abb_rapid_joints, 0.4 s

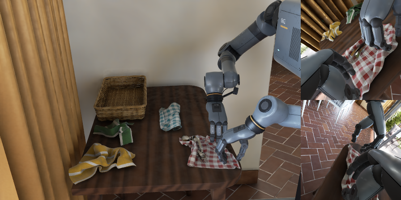R joints 32 41 -68 121 48 -54 -8, 374 49 36, 0 0 -100, 8 100 0, 30, tips 16 24 123, 26 71 124, 6 70 124, -15 70 121. L joints -14 68 -43 138 -2 -52 61, 367 194 45, 0 -1 -100, -98 22 -1, 30, tips 17 -24 123, 26 -70 125, 6 -70 125, -15 -71 121. Torso joints 659. Base. Camera 647 1064 648, -1 -92 -40, -100 3 -4
T_ROB_R: MoveAbsJ [31.5,40.7,-67.8,120.9,48.2,-53.7,-8.2], vmax, fine, tool0;
T_ROB_R: g_MoveTo 30.3;
T_ROB_R: Set_thumb [16.4,23.7,123.4];
T_ROB_R: Set_index [25.7,70.7,124.2];
T_ROB_R: Set_middle [5.6,70.3,124.0];
T_ROB_R: Set_ring [-14.7,70.5,121.1];
T_ROB_L: MoveAbsJ [-13.9,67.8,-42.8,138.4,-1.6,-52.4,61.3], vmax, fine, tool0;
T_ROB_L: g_MoveTo 30.1;
T_ROB_L: Set_thumb [16.8,-23.6,123.2];
T_ROB_L: Set_index [25.6,-70.2,124.8];
T_ROB_L: Set_middle [5.6,-70.2,124.7];
T_ROB_L: Set_ring [-14.7,-71.1,121.4];
Set_torso [659.2];
Set_base [0.0,0.0,0.0];

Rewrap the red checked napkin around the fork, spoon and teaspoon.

T_ROB_R: MoveAbsJ [32.6,42.0,-66.4,124.1,49.5,-56.0,-6.7], vmax, fine, tool0;
T_ROB_R: g_MoveTo 31.0;
T_ROB_R: Set_thumb [16.5,23.3,123.4];
T_ROB_R: Set_index [25.5,71.0,124.2];
T_ROB_R: Set_middle [5.6,70.7,123.8];
T_ROB_R: Set_ring [-14.5,70.6,121.1];
T_ROB_L: MoveAbsJ [-12.9,74.9,-39.1,142.5,6.3,-49.5,57.8], vmax, fine, tool0;
T_ROB_L: g_MoveTo 30.6;
T_ROB_L: Set_thumb [16.9,-23.2,123.3];
T_ROB_L: Set_index [25.5,-70.4,124.8];
T_ROB_L: Set_middle [5.6,-70.4,124.7];
T_ROB_L: Set_ring [-14.5,-71.3,121.4];
